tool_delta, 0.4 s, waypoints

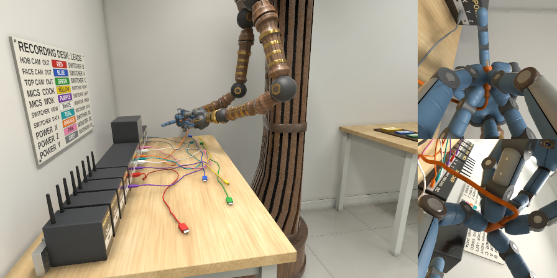R -183 272 1526, -8 -7 -99, -21 -97 8, 8, tips 0 -13 162, 116 0 177, -1 14 162, -116 0 177. L -156 268 1527, -82 15 55, -49 -69 -53, 10, tips 0 11 178, 12 -1 179, 1 -19 179, -18 1 178. Base. Camera 436, -1 25 97, 100 3 0

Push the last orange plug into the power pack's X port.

R501499501500500499519t500490501i516500491m501510501r485500492 L499500502501500500490t500497497i493501496m499507496r506499497 B500500500
